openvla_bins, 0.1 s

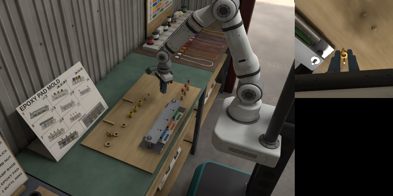R 86 -44 1476, 0 78 62, -44 -56 70, 16. Base. Camera 986, 0 -78 -63

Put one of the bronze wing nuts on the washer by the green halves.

137 134 118 129 136 135 23 128 128 128
